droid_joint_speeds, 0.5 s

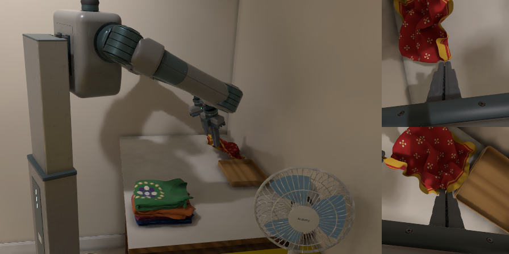R joints 64 18 -91 84 49 -72 71, 674 -46 887, 29 1 -96, 3 -100 -1, 2. L joints 65 23 -88 73 63 -60 -53, 732 104 888, 25 -15 -96, -91 29 -28, 2. Torso joints 888. Base. Camera -457 -1351 1539, 56 76 -32, 81 -58 5

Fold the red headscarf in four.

[0.12, 0.15, -0.05, 0.35, 0.07, -0.13, -0.22, 1.00, 0.07, 0.16, -0.01, 0.41, -0.08, -0.14, 0.38, 1.00, 0.000, 0.000, 0.000, 0.000]
